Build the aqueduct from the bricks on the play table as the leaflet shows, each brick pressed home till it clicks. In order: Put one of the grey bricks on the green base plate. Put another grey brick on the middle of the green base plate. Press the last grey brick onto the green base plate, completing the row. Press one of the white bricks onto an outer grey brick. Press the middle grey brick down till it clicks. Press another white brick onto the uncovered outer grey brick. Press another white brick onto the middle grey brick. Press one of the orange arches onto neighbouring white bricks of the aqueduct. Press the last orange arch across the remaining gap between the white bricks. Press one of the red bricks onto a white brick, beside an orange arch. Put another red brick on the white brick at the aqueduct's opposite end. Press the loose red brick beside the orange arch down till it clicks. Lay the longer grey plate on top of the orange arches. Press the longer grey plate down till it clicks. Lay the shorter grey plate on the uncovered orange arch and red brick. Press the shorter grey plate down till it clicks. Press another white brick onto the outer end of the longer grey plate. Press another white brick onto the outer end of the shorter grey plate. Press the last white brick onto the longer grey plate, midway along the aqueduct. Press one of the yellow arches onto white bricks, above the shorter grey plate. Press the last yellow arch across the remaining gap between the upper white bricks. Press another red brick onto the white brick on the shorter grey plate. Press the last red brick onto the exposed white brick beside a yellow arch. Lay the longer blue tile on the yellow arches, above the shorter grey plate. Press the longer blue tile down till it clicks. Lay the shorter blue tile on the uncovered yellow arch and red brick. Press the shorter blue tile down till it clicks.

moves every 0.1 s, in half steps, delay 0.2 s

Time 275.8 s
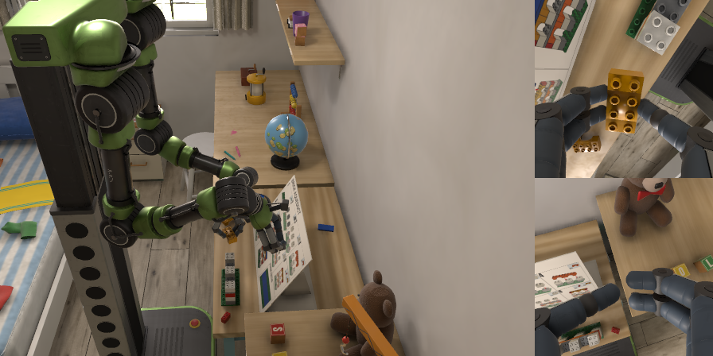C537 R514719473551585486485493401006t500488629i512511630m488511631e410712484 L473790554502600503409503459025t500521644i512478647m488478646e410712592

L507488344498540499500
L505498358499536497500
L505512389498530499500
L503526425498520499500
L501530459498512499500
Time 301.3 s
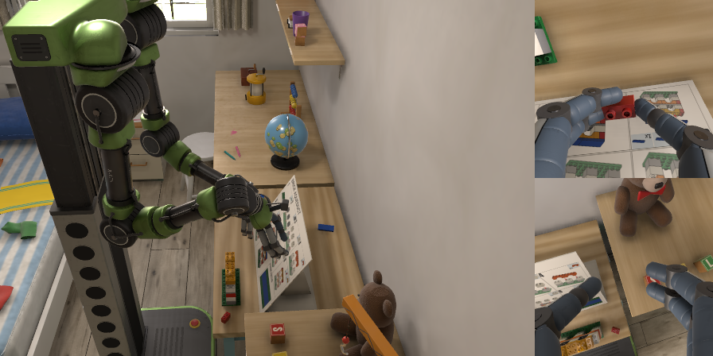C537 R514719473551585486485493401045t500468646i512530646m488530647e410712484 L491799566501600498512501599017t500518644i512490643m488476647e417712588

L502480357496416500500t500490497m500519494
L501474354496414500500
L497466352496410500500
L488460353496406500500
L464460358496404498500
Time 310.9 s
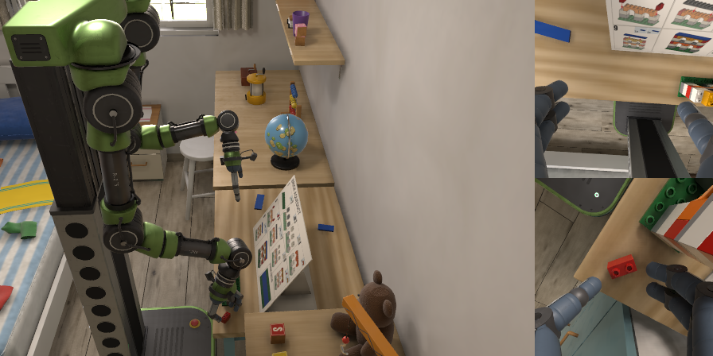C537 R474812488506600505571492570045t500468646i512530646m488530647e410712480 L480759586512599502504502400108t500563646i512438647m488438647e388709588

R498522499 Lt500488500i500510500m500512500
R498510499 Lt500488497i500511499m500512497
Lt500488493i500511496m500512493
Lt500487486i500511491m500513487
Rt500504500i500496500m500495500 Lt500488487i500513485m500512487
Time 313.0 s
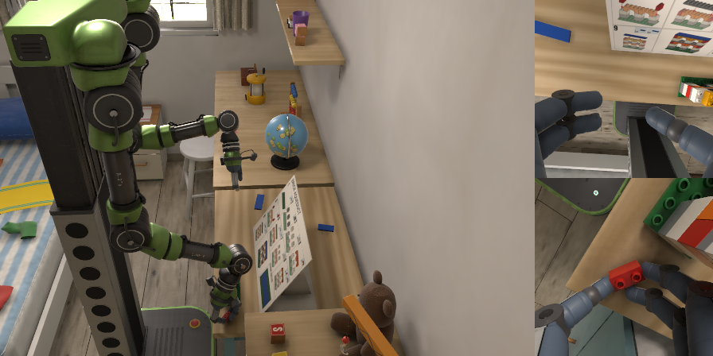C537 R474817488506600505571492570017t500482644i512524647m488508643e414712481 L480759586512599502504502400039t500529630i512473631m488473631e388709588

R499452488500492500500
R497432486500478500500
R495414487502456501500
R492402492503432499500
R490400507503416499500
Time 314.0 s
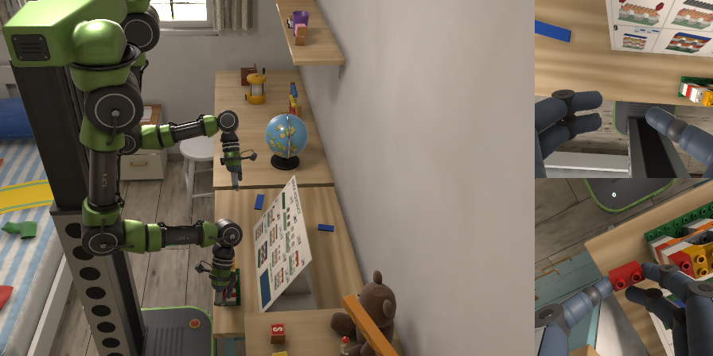C537 R473791490501600510519490598017t500482644i512524647m488508643e398709474 L480759586512599502504502400039t500529630i512473631m488473631e388709588

R509480633504392502500
R514492637503394503500
R515500640503394503500
R516506642505394504500
R515514635505398504500
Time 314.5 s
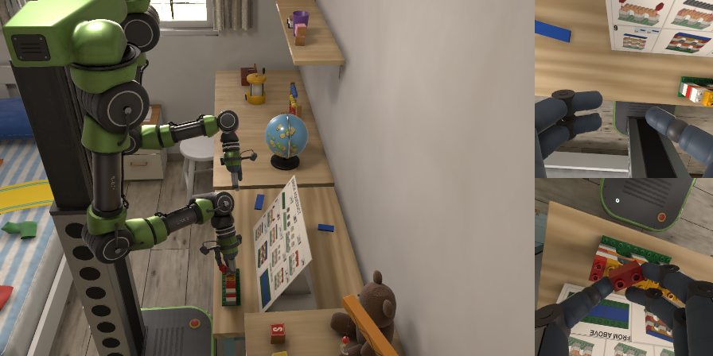C537 R474784514493599508447489584017t500482644i512524647m488508643e405710469 L480759586512599502504502400039t500529630i512473631m488473631e388709588

R511524619503410503500t500510497i500481493
R504534589501430503500
R498542554501454503500
R494538524
R495526507502490501500
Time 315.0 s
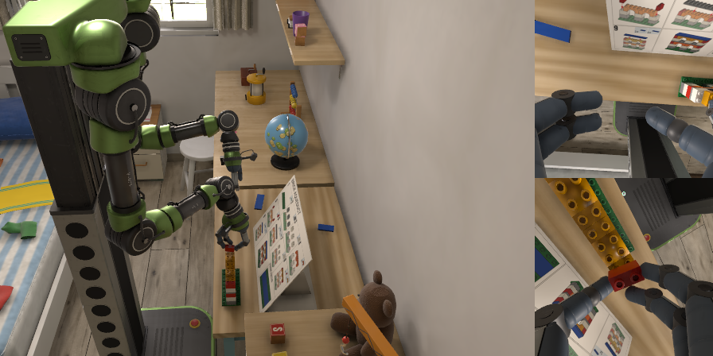C537 R476786538486599502408486536017t500482644i512523647m488508643e416712478 L480759586512599502504502400039t500529630i512473631m488473631e388709588

hold
hold
hold
hold
hold
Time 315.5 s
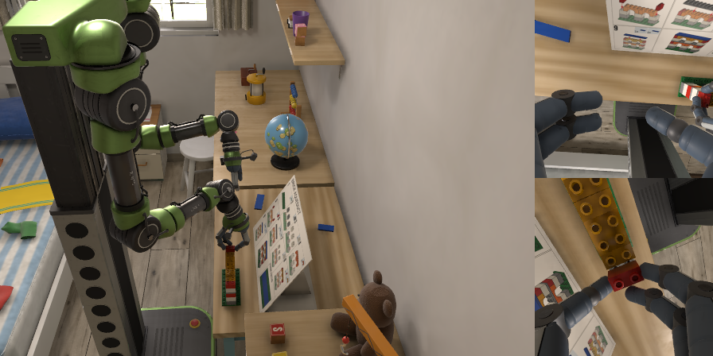C537 R476792543485599500403485522017t500481645i512523647m488508643e418712480 L480759586512599502504502400039t500529630i512473631m488473631e388709588

R497502497501502494500
R497504492502502490500
R495506491502502490500
R497506492
R497508497
R499510497
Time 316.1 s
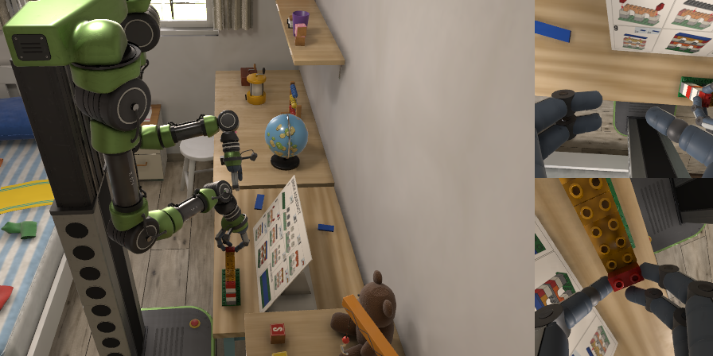C537 R476793542488599501403489522017t500481645i512523647m488508643e417712478 L480759586512599502504502400039t500529630i512473631m488473631e388709588

R498508499
R498506499
R498504499
hold
hold
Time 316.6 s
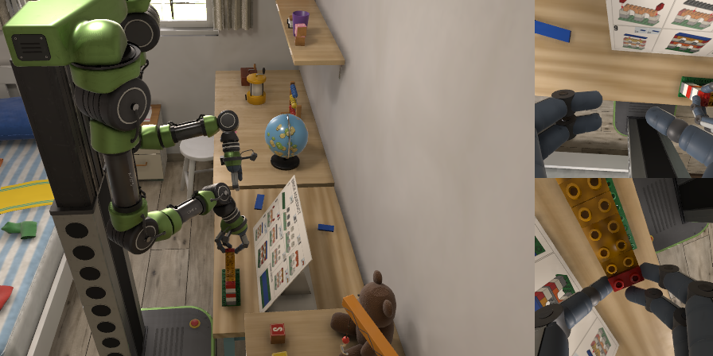C537 R476795542490599502403489523017t500481645i512523646m488508643e417712478 L480759586512599502504502400039t500529630i512473631m488473631e388709588

R498508499
R498512499
hold
R498508499
hold
hold
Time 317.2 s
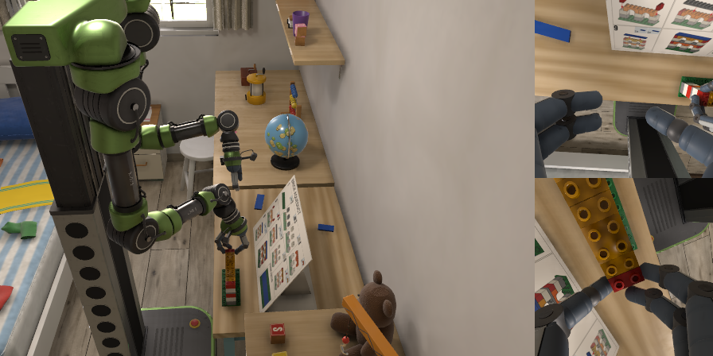C537 R476796542490599501403490523017t500482644i512523646m488508643e417712478 L480759586512599502504502400039t500529630i512473631m488473631e388709588

R498502499t500507498i500486496
R498500499t500503499i500495499
Rt500499500i500501500m500501500
Rt500498500i500502500m500502500
Rt500497500i500503500m500504500
Rt500496500i500504500m500505500
Rt500489500i500508500m500516502
Rt500491501i500505500m500517503
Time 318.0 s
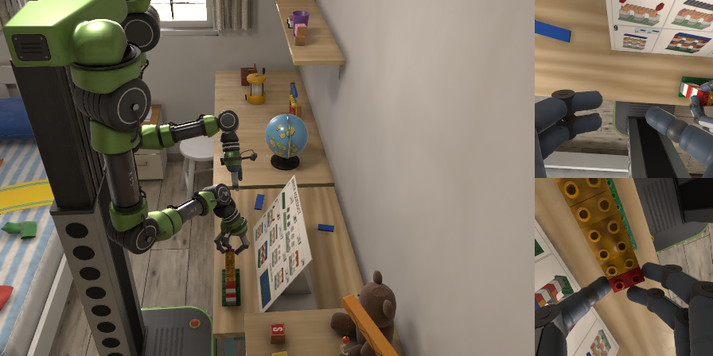C537 R476796542490599501403489523021t500479645i512526646m488510643e417712478 L480759586512599502504502400039t500529630i512473631m488473631e388709588

Ri500501500m500515503
Ri500499500
R500492500t500499500m500504501 L503508508500494500500
R500482500t500499500 L515524522499484502500
R498464495500502500500m500502500 L527544543498468504500
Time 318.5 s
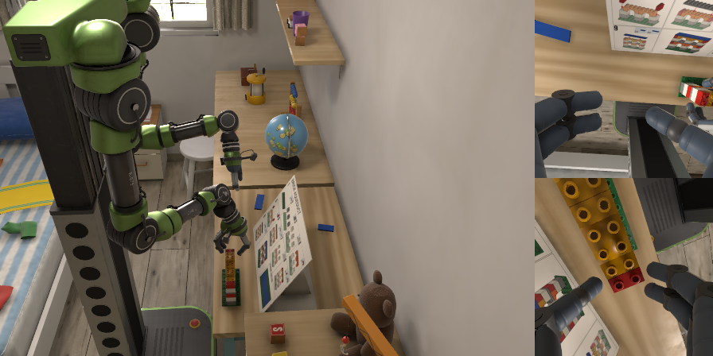C537 R476796542490599502403489523043t500469645i512531647m488528646e417712478 L480759586512599502504502400039t500529630i512473631m488473631e388709588

R494448489498506499500m500501500 L541564562497454507500
R487442464498518499500 L548580580495440507500
R474446425496538498500 L551590592496430505500
R462456387496558498500 L545596601496424505500
R453464364495572498500 L539598605498420504500
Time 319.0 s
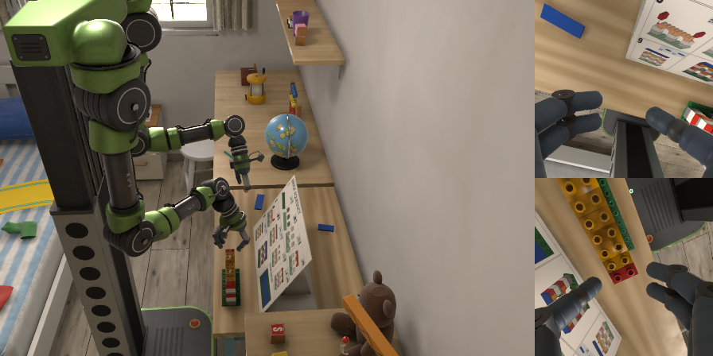C537 R475787539490599502404490528045t500469645i512531647m488530646e415712476 L487770597507600503532500405039t500529630i512473631m488473631e394711587

R449468353492578499500 L532596606497418503500
R446470350490580498500 L529594604497418501500
R447470348489580500500 L527594603497418501500
R447470348491580500500 L526596605497418501500
R449470349490580502500 L523594602496422500500
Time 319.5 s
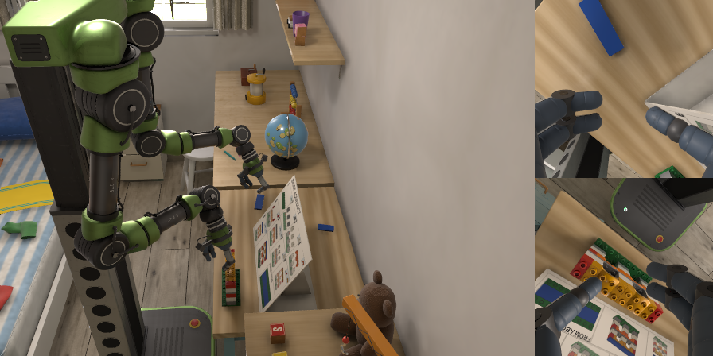C537 R466780511492600502430493571045t500469645i512531647m488530646e402708462 L495790618503600502577499437039t500529630i512473631m488473631e405712589

R446470350489580504500 L521588592496430498500
R449472357489578504500 L515578570498444499500
R454476371489570506500 L510566546500464500500
R461480391490558507500 L505548524500480500500
R470484415490546507500
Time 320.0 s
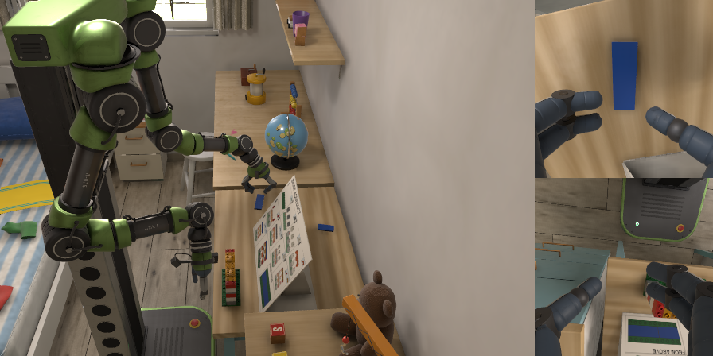C537 R456774481491600501479497598045t500469645i512531647m488530646e381702463 L500808636502600500598498481039t500529630i512473631m488473631e418712596

R477490442493530506500 L500510504
R488496467
R496498485497506501500
hold
hold
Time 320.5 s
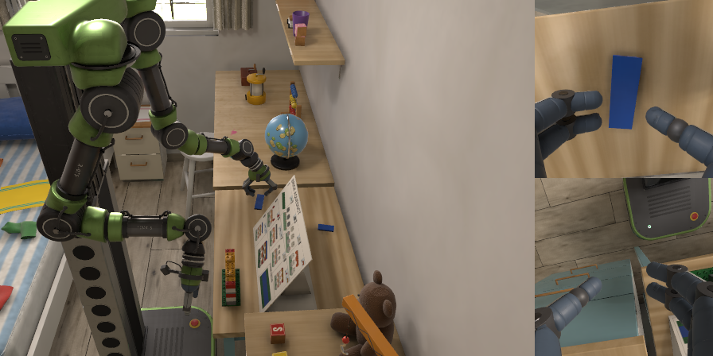C537 R450771467488599499505501600045t500469645i512531647m488530646e374700478 L500813638502600500599498487039t500529630i512473631m488473631e422711600

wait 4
R499502497
hold
hold
hold
L495510496
